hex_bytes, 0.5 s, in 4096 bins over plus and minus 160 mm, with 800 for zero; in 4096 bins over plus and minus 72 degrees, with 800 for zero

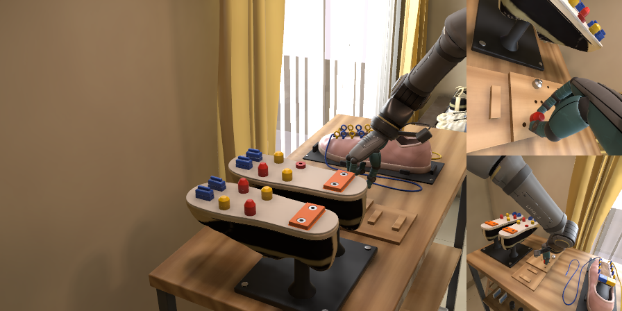R 241 553 1015, 0 100 0, -97 0 -23, 5, tips 13 26 104, 13 51 105, 6 37 55. Base. Camera 612, -2 42 91, 100 6 0

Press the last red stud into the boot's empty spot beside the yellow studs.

8E1A5833A800800800FFF8008008008008008008018077EE800800800
